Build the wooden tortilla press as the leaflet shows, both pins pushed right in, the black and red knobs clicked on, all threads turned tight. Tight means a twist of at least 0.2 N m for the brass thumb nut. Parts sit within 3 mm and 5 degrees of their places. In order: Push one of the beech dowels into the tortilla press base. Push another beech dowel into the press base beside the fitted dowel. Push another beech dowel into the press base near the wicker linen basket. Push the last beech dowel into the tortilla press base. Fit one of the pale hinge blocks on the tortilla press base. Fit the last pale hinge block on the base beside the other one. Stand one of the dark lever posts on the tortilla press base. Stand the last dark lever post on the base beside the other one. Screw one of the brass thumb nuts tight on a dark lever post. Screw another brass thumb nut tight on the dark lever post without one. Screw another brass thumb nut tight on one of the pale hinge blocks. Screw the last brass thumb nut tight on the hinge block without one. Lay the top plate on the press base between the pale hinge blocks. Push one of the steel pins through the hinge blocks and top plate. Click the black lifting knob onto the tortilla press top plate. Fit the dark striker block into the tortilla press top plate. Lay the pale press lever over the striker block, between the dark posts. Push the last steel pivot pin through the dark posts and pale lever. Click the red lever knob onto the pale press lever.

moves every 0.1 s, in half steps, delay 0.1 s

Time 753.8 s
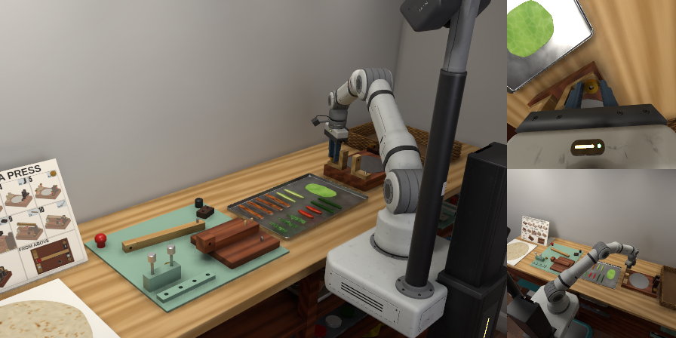C523 R585707755500600501459499591033e596610670

R500498498500388500500
R502500500500388498500
R500500500500388498500
R500500500500386498500
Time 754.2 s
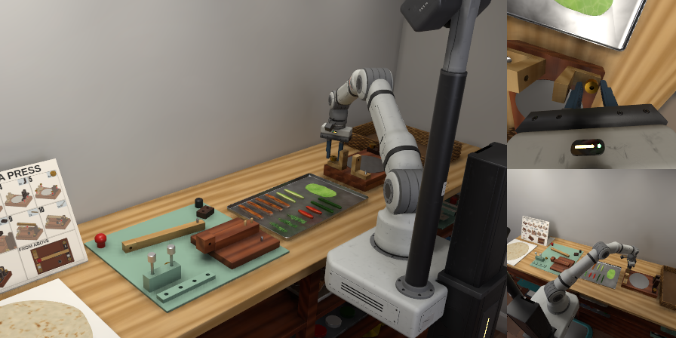C523 R585707755500600501405500531033e597609670

R500498500500386498500
R500500500500388498500
R500500500500388498500
R500500498498388500500
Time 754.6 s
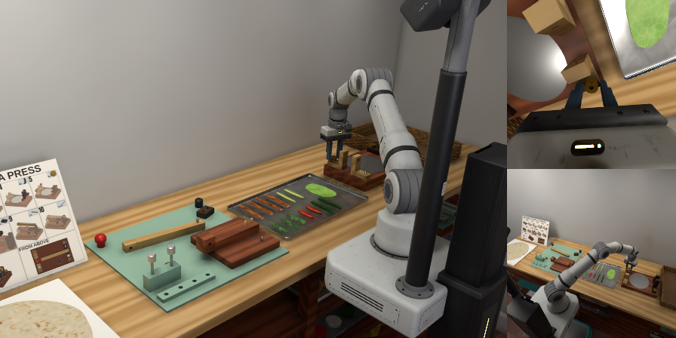C523 R585707755500600501414500449033e596609670

R500498498498386500500
R502500500500386498500
R500500502502388498500
R500500500500388500500
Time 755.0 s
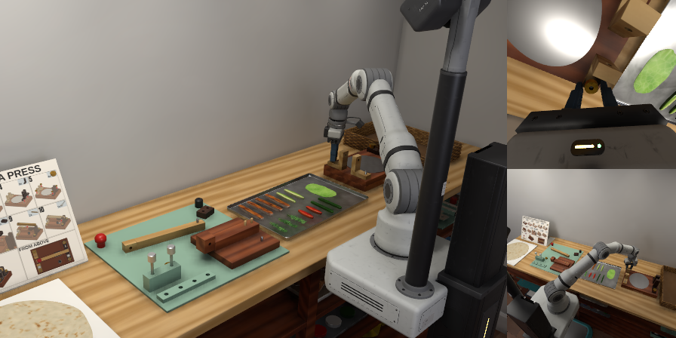C523 R585707755500600500481500402033e597610671

R500498500500388500500
R500500500500388498500
R500500500500386498500
R500500500500386500500
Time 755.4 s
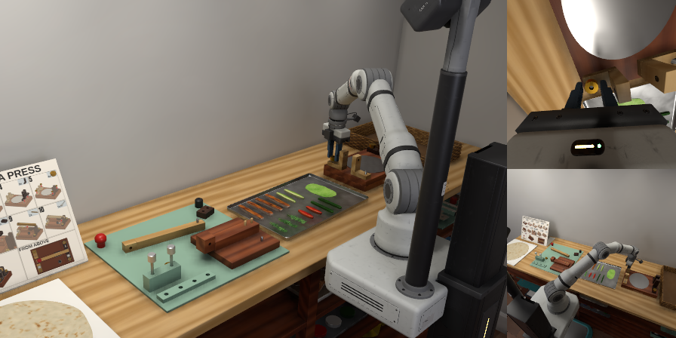C523 R585707755500600500561500421033e596610670

R502498500500412500467
R500498500500458500500
hold
hold
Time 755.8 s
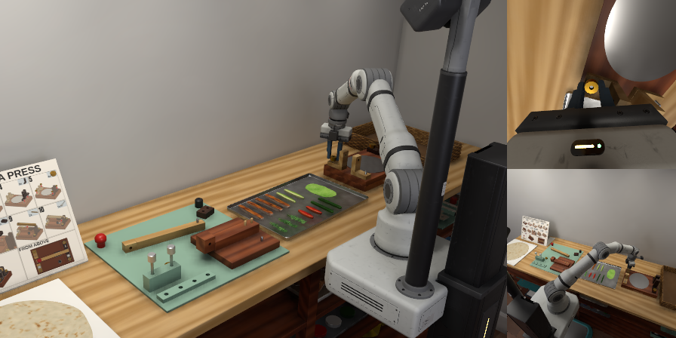C523 R585707755500600500592500460025e596610671

hold
hold
R500500500500526500500
R500500500500570500500
R500500500500600502500
